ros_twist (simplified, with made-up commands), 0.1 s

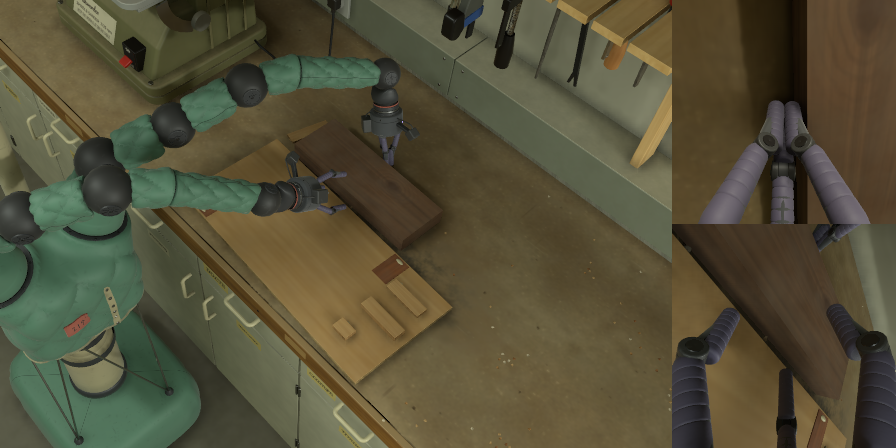R 386 603 69, 8 86 -50, -2 51 86, 79. L 387 791 30, 33 -17 -93, 37 -88 29, 2. Camera 1217 -285 1605, -40 43 -81, 69 72 5

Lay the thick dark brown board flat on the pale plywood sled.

right_twist: {linear: {x: 0.022, y: 0.068, z: -0.047}, angular: {x: 0.04, y: -0.02, z: 0.06}}
right_gripper: {position: 0.079}
left_twist: {linear: {x: 0.013, y: 0.004, z: 0.010}, angular: {x: 0.01, y: 0.00, z: 0.11}}
left_gripper: {position: 0.000}
